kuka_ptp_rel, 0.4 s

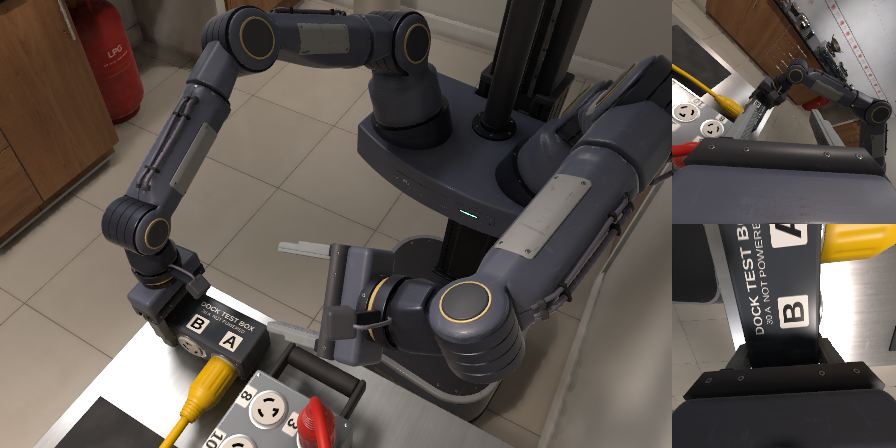R joints 7 65 12 49 -26 68 91, 651 -205 19, -1 12 -99, 99 13 0, 75. L joints -4 49 -2 51 47 76 129, 643 28 309, 8 -90 -43, -71 -35 61, 76. Torso joints 534. Camera 883 276 821, -52 -39 -76, -60 80 0

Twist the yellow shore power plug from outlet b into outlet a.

R: PTP_REL {A1 -0.43, A2 0.77, A3 -0.39, A4 -1.08, A5 -0.28, A6 0.81, A7 0.14}
R: GRIP(101.9)
L: PTP_REL {A1 0.01, A2 0.12, A3 -0.01, A4 -0.19, A5 -0.01, A6 0.06, A7 0.08}
